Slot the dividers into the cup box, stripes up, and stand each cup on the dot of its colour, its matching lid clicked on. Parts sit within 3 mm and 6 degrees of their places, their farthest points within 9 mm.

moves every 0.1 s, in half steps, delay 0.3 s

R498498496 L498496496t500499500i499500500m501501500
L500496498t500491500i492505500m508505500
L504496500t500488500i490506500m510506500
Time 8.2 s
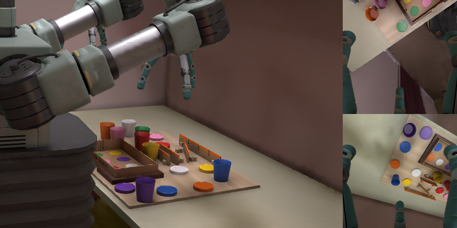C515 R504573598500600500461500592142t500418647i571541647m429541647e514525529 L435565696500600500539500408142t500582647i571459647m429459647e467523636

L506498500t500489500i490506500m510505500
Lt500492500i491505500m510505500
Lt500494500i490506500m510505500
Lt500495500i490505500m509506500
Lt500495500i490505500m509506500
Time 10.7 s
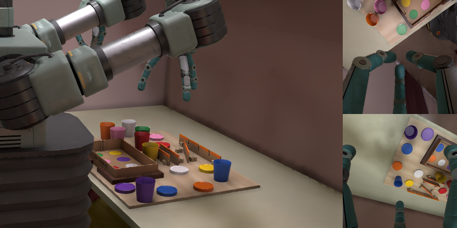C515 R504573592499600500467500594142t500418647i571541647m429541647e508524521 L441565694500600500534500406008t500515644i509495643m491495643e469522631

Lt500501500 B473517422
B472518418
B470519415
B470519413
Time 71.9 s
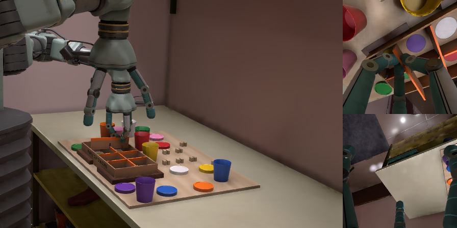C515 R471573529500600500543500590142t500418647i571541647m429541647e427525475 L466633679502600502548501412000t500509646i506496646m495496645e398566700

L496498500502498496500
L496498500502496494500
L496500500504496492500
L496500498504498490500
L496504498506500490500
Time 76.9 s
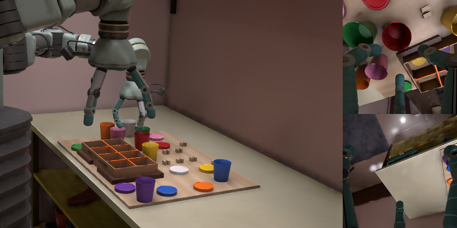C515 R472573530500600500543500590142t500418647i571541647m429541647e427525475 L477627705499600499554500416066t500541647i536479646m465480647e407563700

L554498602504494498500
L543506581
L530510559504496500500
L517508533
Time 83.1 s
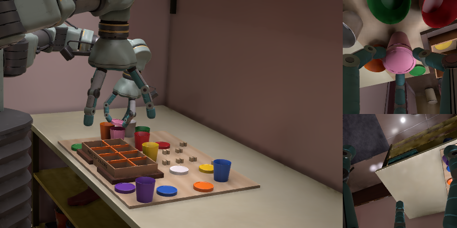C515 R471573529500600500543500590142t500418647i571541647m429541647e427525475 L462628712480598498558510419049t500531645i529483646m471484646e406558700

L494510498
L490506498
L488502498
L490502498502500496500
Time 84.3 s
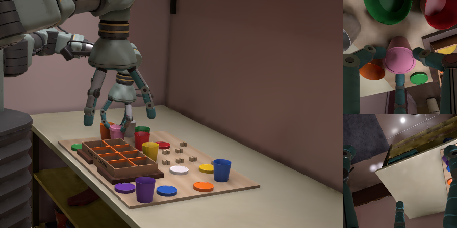C515 R471573529500600500543500590142t500418647i571541647m429541647e427525476 L461633712492600499559505419049t500531645i529483646m471484646e397562700

hold
hold
hold
L496504500e506508500
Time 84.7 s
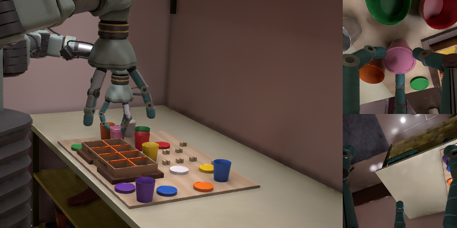C515 R471573529500600500543500590142t500418647i571541647m429541647e427525476 L461633712500600500559500419049t500531645i529483646m471484646e392564700

L496510500e508514500
L496516500
L496520500
L496520500
L496522500
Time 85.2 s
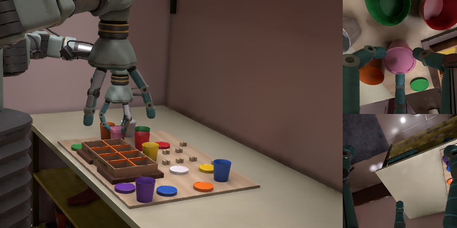C515 R471573529500600500543500590142t500418647i571541647m429541647e427525476 L461634712500600500559500419049t500531645i529483646m471484645e392566700

L496522500500500502500i467519483m533519483
hold
hold
hold
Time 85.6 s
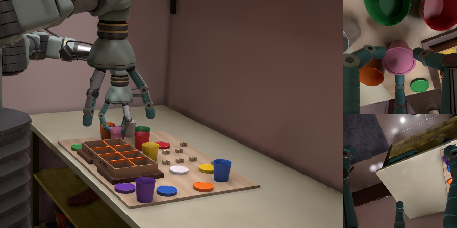C515 R471573529500600500543500590142t500418647i571541647m429541647e427525476 L461635712501600500559500419049t500531645i529484645m471484645e392566700

L496502500
L496482496
L493444480498496500500e490480500
L490406456500492500500e486466502
L485372420500486498500e482460503
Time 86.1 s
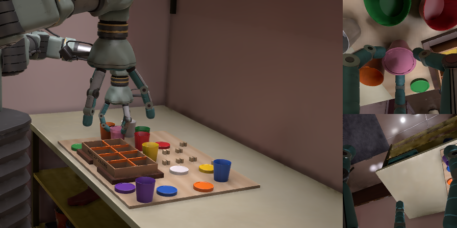C515 R471573529500600500543500590142t500418647i571541647m429541647e427525476 L461634712500600501559500419049t500531645i529484646m471484645e392565700

Re500502502 L480368389500482500500e488458500
L479388365500480500500e494474500
L479420355500478500500e512486500
L479460351498476502500e522510503
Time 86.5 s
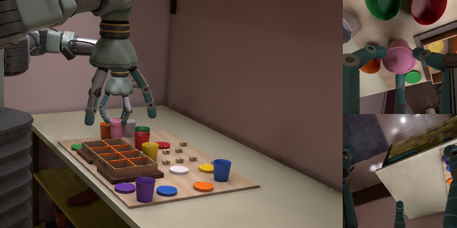C515 R471574530500600500543500590142t500418647i571541647m429541647e427525475 L460621704500600500563500422049t500531645i529484646m471484646e388560700

L479492353498476502500e534524501
L479532365498478502500e540538501
L482566385498482500500e540548499
L487590418498486500500e528548499
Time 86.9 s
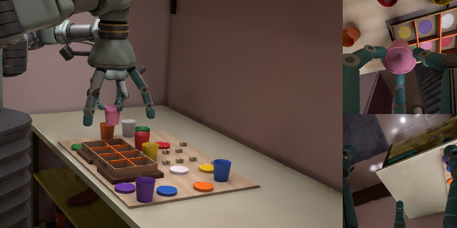C515 R471573529500600500543500590142t500418647i571541647m429541647e427525476 L457609682500600501572500431049t500531645i529484646m471484646e390559700

L490598448e518542497
L493592474e508536498
L496576490
L498554496
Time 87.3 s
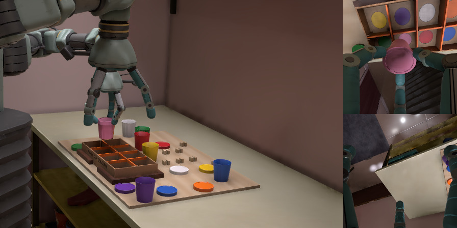C515 R471573529500600500543500590142t500418647i571541647m429541647e427525476 L455617665500600501578500438049t500531645i529484646m471484646e395565700

L498536500
hold
hold
L498500500
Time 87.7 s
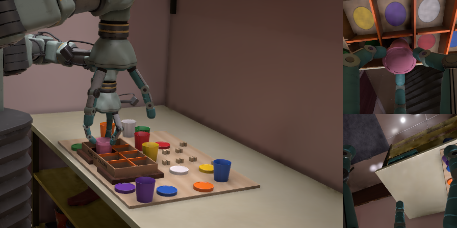C515 R471573530500600500543500590142t500418647i571541647m429541647e427525476 L455631662500600500579500439049t500531645i529484646m471484646e395570700

hold
hold
L498498500t500481493i474514488m526515488
Lt500494498i491505497m510505497
L498496500t500501500i501500500m500499500
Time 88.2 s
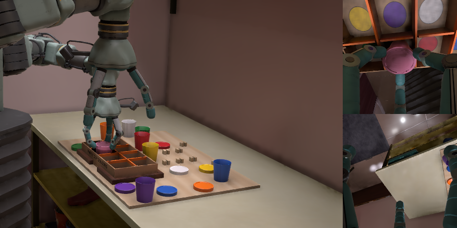C515 R471573529500600500543500590142t500418647i571541647m429541647e427525476 L455633662500600500579500439049t500531645i529484646m471484646e395570700

L496492500t500502500i502499500m499499500
L494478504500496500500t500502500i502499500m498499500
L486462512500492500500t500503500i503498500m497499500
L469454535500478500500t500505500i504497500m496497500
L450456562500464500500t500505501e418496497
L427470591500446500500m498498501e388502488
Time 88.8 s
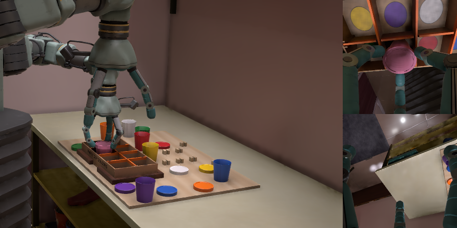C515 R472573529500600500543500590142t500418647i571541647m429541647e427525476 L455631663500600500580500440057t500535645i532482646m468482646e394569700

L414484611500436500500i501499501e371510478
L408494619502430500500
L412502615502434500500
L429514591502446500500
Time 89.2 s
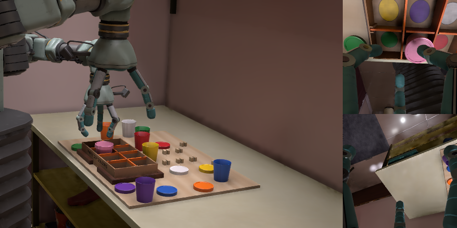C515 R471573529500600500543500590142t500418647i571541647m429541647e427525476 L445626675500600499592500461065t500540646i535480646m464480647e379569698

L448524564500462500500
L469524535500478500500
L485514517
hold
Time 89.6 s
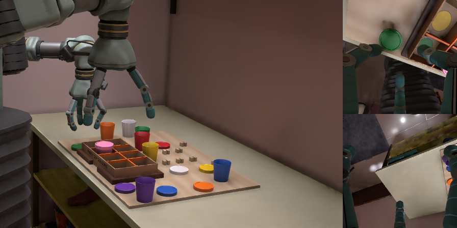C515 R471573529500600500543500590142t500418647i571541647m429541647e427525476 L433627691500600500600500493066t500540646i536479647m464480647e363570694

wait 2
L498510498e504516500
L498526498
L500550498
L500566500e506520500
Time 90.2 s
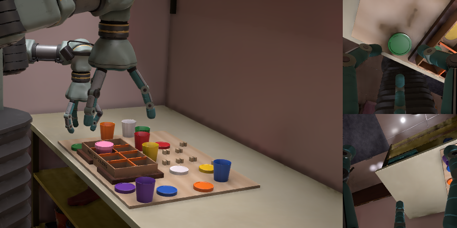C515 R471573529500600500543500590142t500418647i571541647m429541647e427525476 L431629693500600500600500497066t500540646i536479647m464480647e361571693

L500568498502500500500e512504504
L498562498e510492506
L498544498e510490506
L498528498t500496500i496502500m504502500e510488506
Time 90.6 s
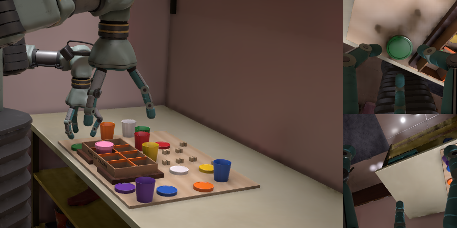C515 R471573529500600500543500590142t500418647i571541647m429541647e427525476 L432638693500600500600500497066t500540646i536479647m464480647e361575692

Lt500489500i490506500m510506500e510486506
Lt500493499i490506498m509505498
Lt500484495i478513492m522513492
Lt500475490i468518483m533519483
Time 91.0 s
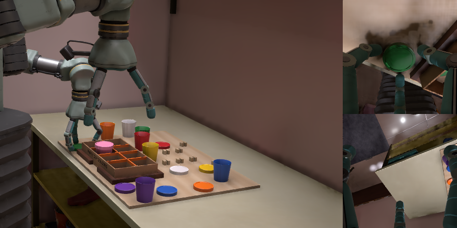C515 R471573529500600500543500590142t500418647i571541647m429541647e427525476 L432645693500600501600500497062t500538646i534480647m466480647e363573693

Lt500473488i466519481m534519481
Lt500474489m534518482
Lt500475489
hold
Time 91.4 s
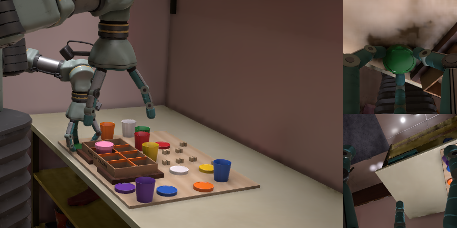C515 R471573529500600500543500590142t500418647i571541647m429541647e427525476 L432645693500600501600500497050t500531646i529484646m470484646e363572694

L502486502
L508466504
L529434517496502502500
L559400532494504504500
L596392547490504506500
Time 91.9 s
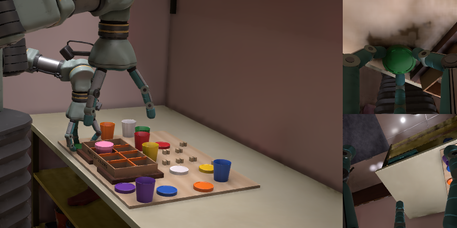C515 R471573529500600500543500590142t500418647i571541647m429541647e427525476 L432644693500600501600500497049t500531645i529484646m470484646e363571694

L626412560486506506500e645448535
L644444567484506509500e671470526
L653472573484506509500e689488513
L649488571486506508500
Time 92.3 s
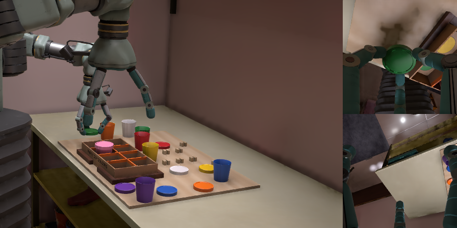C515 R471573529500600500543500590142t500418647i571541647m429541647e427525476 L444629700497600496600503495049t500531645i529484646m470483646e376561698

L634494565488504508500
L618498558490504506500
L592504547492502504500
L567510534496502502500
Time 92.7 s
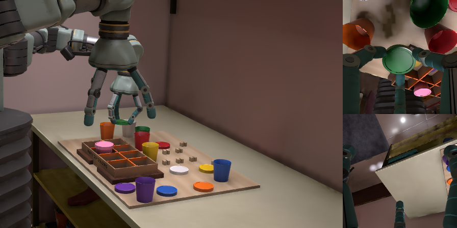C515 R472573530500600500543500590142t500418647i571541647m429541647e427525476 L469626711491599487599508491049t500531645i529484646m470483646e406559700

L537510521498502502500
hold
hold
hold
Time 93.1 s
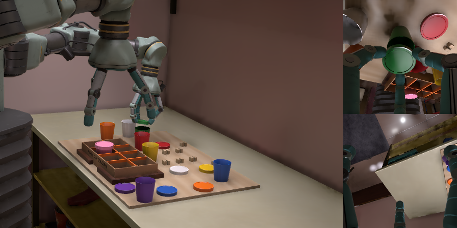C515 R472573529500600500543500590142t500418647i571541647m429541647e427525475 L482628717488598483599510490049t500531645i529484646m470483646e426560695

hold
hold
L498504500
L498512500i466517481m535518482
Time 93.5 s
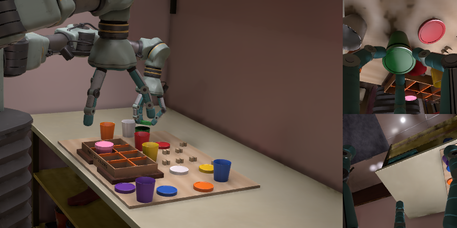C515 R471573529500600500543500590142t500418647i571541647m429541647e427525475 L482628718488598483599510489049t500531645i529484646m470483646e427560695

L498516500500498500500
L496514498
L494510496
L492506494
L492502492502500498500
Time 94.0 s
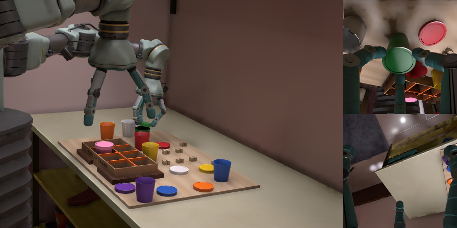C515 R471573529500600500543500590142t500418647i571541647m429541647e427525475 L483630718488598483599510489049t500531645i529483646m470483646e428560695

L494500492504500496500
L494500494510500494500
L494500494516500489500
L494502494521500485500
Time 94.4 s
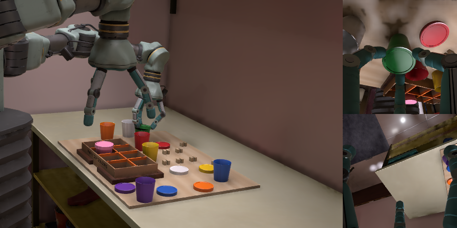C515 R471573529500600500543500590142t500418647i571541647m429541647e427525475 L482632718488598483599510490049t500531645i529483646m470483646e427560695

L494500494521500483500e447506516
L496500496519500485500
L498498498514500488500
L498498498
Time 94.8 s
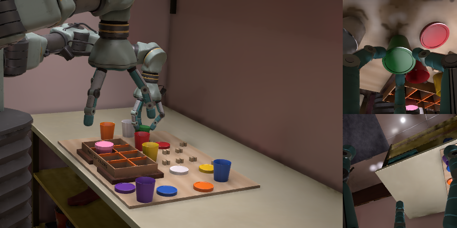C515 R471573529500600500543500590142t500418647i571541647m429541647e427525475 L482633717492599490599507490049t500531645i529483646m470483646e421560697

hold
hold
hold
L498496498
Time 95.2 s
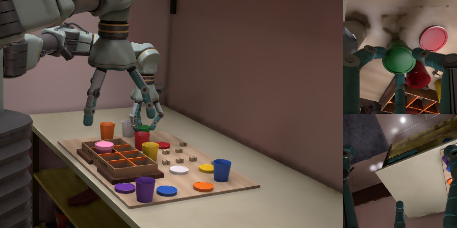C515 R471573529500600500543500590142t500418647i571541647m429541647e427525476 L482633717500600500600500491049t500531645i529483646m470483646e414561699

L498498498
L498504498
L498512498
L498518500
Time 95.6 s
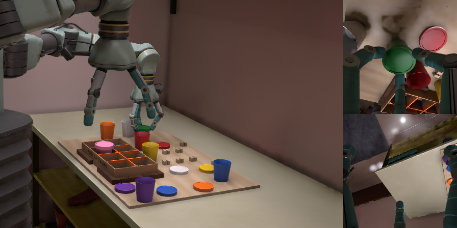C515 R471573529500600500543500590142t500418647i571541647m429541647e427525476 L482633717500600500600500491049t500531645i529483646m470483646e414561699

L496522500i466518482m535517482
L496524500
Li467519482m534519482
L496522500
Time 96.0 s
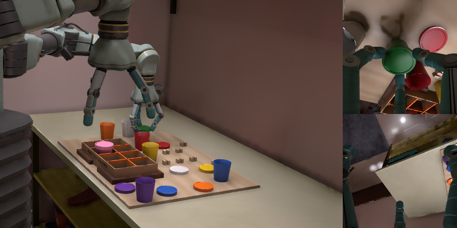C515 R471573529500600500543500590142t500418647i571541647m429541647e427525476 L482634717501600500600499491049t500530645i529483645m470483646e415561698

hold
hold
hold
L496502502
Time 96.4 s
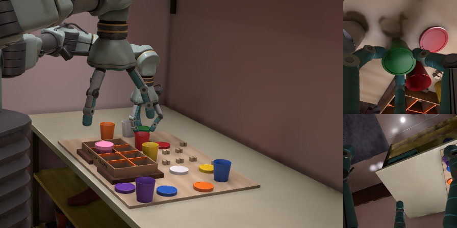C515 R471573529500600500543500590142t500418647i571541647m429541647e427525476 L482635717501600500600499491049t500530645i529484645m471483645e415561698

L496480500
L494442498
L490402492e482478505
L471374471
L450376446
L427410418502500500500
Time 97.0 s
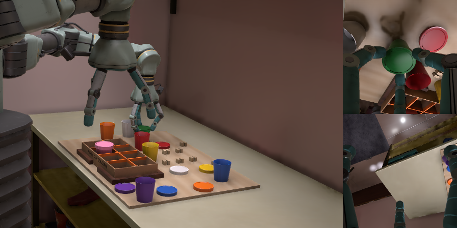C515 R472574530499600500543500590142t500418647i571541647m429541647e427525476 L482631717500600499600500491049t500530645i529484645m471483646e414559699

L410448399e410486507
L402478387e408504505
L396494382e410510501
L396498380e416514499
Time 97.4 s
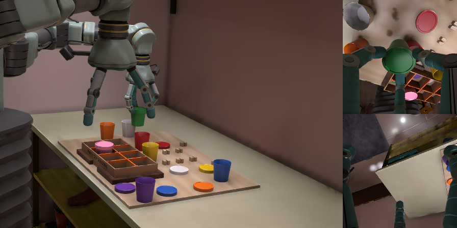C515 R471573529500600500543500590142t500418647i571541647m429541647e427525475 L474613709501600500600499491049t500530645i529484645m471483646e402554700

L396502382e422518497
L410514397
L427534416
L452564446
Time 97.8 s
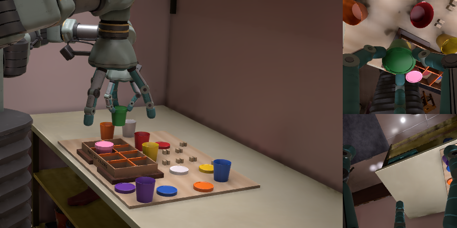C515 R471573530500600500543500590142t500418647i571541647m429541647e427525476 L459612690500600501600500491049t500530645i529484645m471483646e387556700

L475586471
L490592488e496544500
L496584496e502542500
L498560498
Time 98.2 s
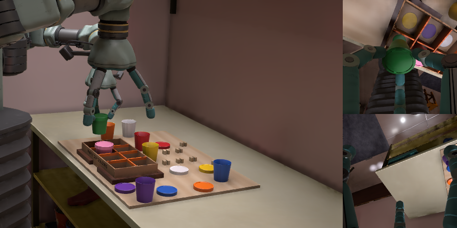C515 R471573529500600500543500590142t500418647i571541647m429541647e427525476 L448618677500600501600500491049t500530645i529484645m471483646e380560699

L496538498
L496518498
hold
L498500500
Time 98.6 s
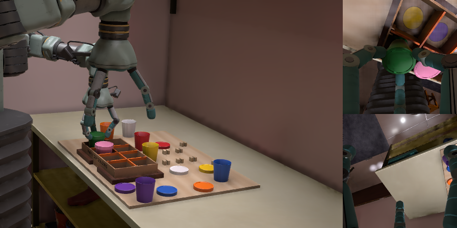C515 R471573530500600500543500590142t500418647i571541647m429541647e427525476 L447631677500600500600500491049t500530645i529484645m471483646e381566699

L498500500
hold
hold
Lt500487496i482510494m518510494
L498498500t500501500i499500500m501500500
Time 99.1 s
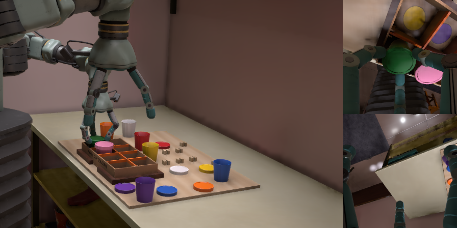C515 R471573529500600500543500590142t500418647i571541647m429541647e427525476 L447633677500600500600500491052t500532645i530483646m469482646e381566699

L498496500t500501500i501499500m499499500
L498494500t500502500i502499500m498499500
L498480500t500503500i502499500m498499500
L502466502t500506500i504498500m496498500
L518462513500498500500t500506500
L541468527500496500500t500504501
L576480549500492500500t500502501i501499501e566498508
L604490566500488500500m500500501
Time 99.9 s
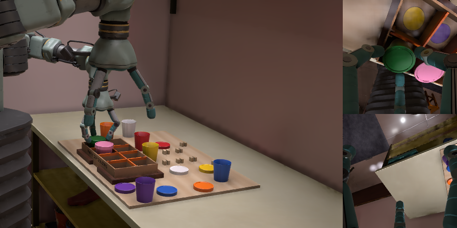C515 R471573530500600500543500590142t500418647i571541647m429541647e427525476 L448630677500600500600500491060t500537646i533481646m466481646e381564699

L625494580500486500500t500501500
L633496585500484498500
L635496587502484498500e624494492
L633496587502484498500e631496483
